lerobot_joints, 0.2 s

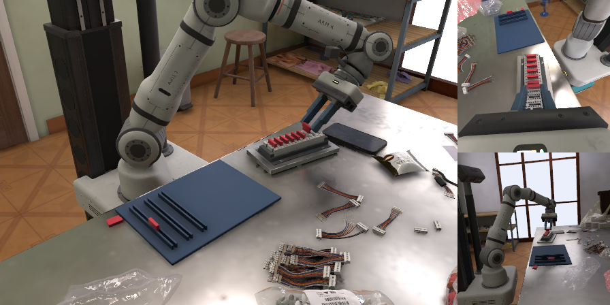R joints -44 24 88 -22 108 -29, 415 233 819, -20 -68 -71, -96 29 0, 27. Torso joints 158. Camera 871 -530 1271, -58 62 -52, 72 69 1
{"j1.pos": -43.8, "j2.pos": 24.1, "j3.pos": 87.7, "j4.pos": -21.6, "j5.pos": 108.2, "j6.pos": -28.8, "grip.pos": 24, "t1.pos": 158.4}

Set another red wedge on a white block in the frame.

{"j1.pos": -43.9, "j2.pos": 24.3, "j3.pos": 88.0, "j4.pos": -21.6, "j5.pos": 107.6, "j6.pos": -28.8, "grip.pos": 0, "t1.pos": 158.4}
